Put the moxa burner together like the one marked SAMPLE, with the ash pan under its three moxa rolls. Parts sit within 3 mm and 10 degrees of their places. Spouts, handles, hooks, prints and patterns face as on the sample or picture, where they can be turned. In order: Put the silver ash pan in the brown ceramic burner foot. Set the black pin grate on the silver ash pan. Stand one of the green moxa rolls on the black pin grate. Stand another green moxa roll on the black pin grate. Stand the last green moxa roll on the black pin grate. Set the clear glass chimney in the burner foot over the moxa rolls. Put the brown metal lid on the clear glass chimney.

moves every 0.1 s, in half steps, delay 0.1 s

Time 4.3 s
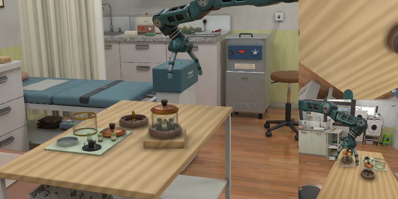C514 R531588742500600500400500509148t500416653i573542653m427542653e558510699

hold
R495504498501502502500t500506500i495497500m505497500
R488508496501506504500t500512500i490494500m510494500
R477518491503516507500t500511500i490494500m510494500
R465530486505524513500t500509500i491495500m509495500
R457536482508530516500t500506500i491495500m509495500
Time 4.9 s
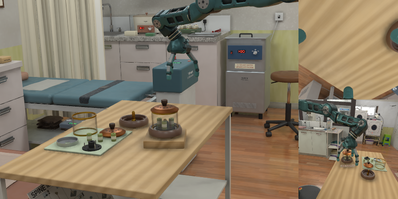C514 R528590741496600502401496516128t500428653i562536653m438536653e558516698

R452534480508532516500t500505500i491495500m509495500e499546481
R450526481507534519500t500505500i491495500m509495500e499556481
R449520483508532521500t500507500i491495500m509495500e499554481
R454514485507528519500t500508500i491495500m509495500e498538484
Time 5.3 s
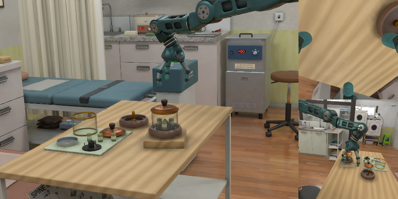C514 R517596737485598510409483538107t500435653i552530653m448530653e557525694

R466516483503524514500t500508500i490494500m510494500e497532486
R469516480500526511500t500508500i496498500m504498500
R466512477501530513500t500508500i496498500m504498500
R460508474503532514500t500508500i497498500m503498500
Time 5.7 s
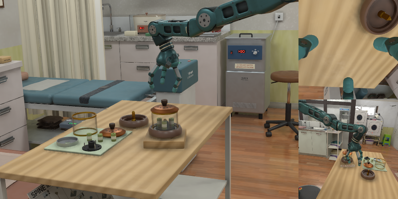C514 R510600733479597515420474554086t500445653i543525653m457525653e557530691

R459504471501534515500t500499500i499500500m501500500
R458496469499536513500t500507499i489493498m511493498
R461494465498538511500t500503500i498499500m502499500
R463490465497538510500t500505500
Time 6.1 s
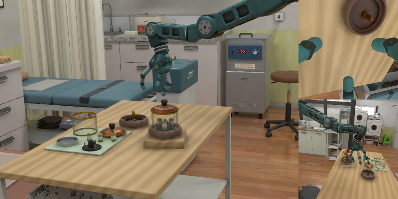C514 R500600727475594523442466574070t500453652i536521652m464521652e557536686

R466486461495538508500
R467482463494538507500i502501500m498501500
R464480462494538507500
R462476463496538506500
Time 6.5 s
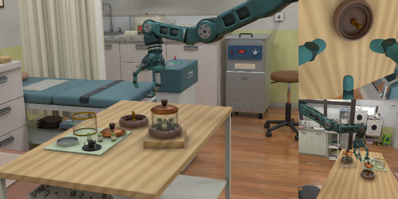C514 R494597720476594526462467586074t500454653i539523653m461523653e555538682

R465474464496538506500
R467472463494538507500
R468472461491538505500
R468472461491538504500
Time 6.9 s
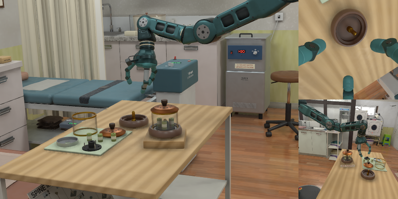C514 R486591711481594528492470595075t500454653i539523653m461523653e552538678

R468470461493538503500
R470468460492538501500
R469466458492538501500
R471466458489538500500
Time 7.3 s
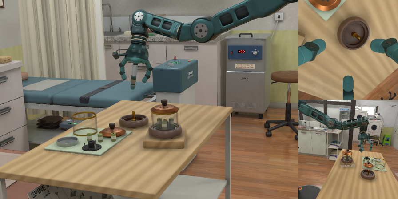C514 R480584703487595527518475595075t500454653i539523653m461523653e548534674

R473466457489538500500
R473466457489538500500
R472468455489538500500
R474468454489538500500
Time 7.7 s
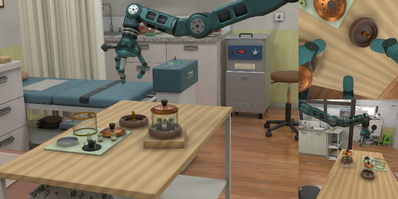C514 R475578695494597523540481590075t500454653i539523653m461523653e544530671

R474468454491538499500
R474466454491538499500
R474466454489538500500
R475466456490538502500
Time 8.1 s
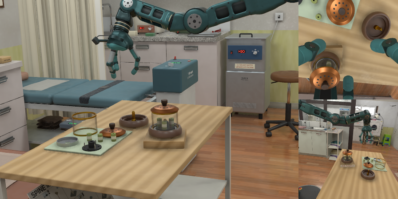C514 R470572685500599517563487576075t500454653i539523653m461523653e541525666

R472468455490538502500
R472470455490538502500
R472470455490538502500
R471470458492538501500
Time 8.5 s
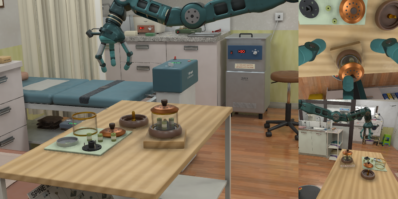C514 R463564675503600508584493554075t500454653i539523653m461523653e538520662

R470470456493538503500
R469470458493538505500
R470474460491536505500
R473478469493530505500
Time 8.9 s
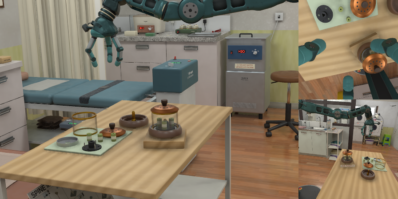C514 R457558666502600502595498530075t500454653i539523653m461523653e536515657

R481486479497522503500
R489490489499514503500
hold
hold
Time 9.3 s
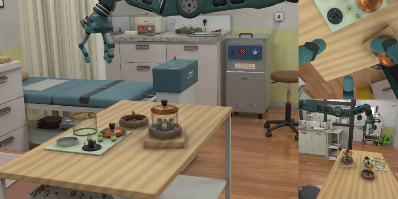C514 R454556663500600500598500519075t500454653i539523653m461523653e535512654

hold
hold
B500500505
B500500514
B500500524
